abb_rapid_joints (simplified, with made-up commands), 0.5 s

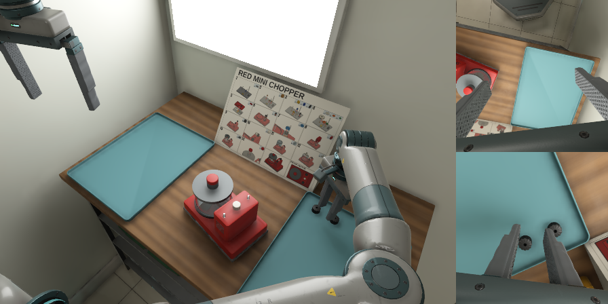R joints 106 67 -109 77 -82 87 -115, 599 -601 73, -1 2 -100, 83 55 0, 36. L joints 135 14 -84 88 -45 105 -97, 435 -1 461, 0 0 -100, 0 100 0, 128. Torso joints 651. Camera 48 -456 803, 68 19 -71, 27 -96 0
T_ROB_R: MoveAbsJ [105.6,67.3,-108.8,77.4,-82.3,87.3,-114.7], v10, fine, tool0;
T_ROB_R: g_MoveTo 35.6;
T_ROB_L: MoveAbsJ [135.2,14.4,-84.3,88.2,-45.3,105.4,-97.5], v10, fine, tool0;
T_ROB_L: g_MoveTo 128.0;
Set_torso [651.1];

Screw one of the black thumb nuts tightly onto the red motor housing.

T_ROB_R: MoveAbsJ [102.0,65.6,-108.3,69.0,-82.6,84.7,-131.3], v100, fine, tool0;
T_ROB_L: MoveAbsJ [135.2,14.5,-84.3,88.3,-45.2,105.5,-97.5], v10, fine, tool0;
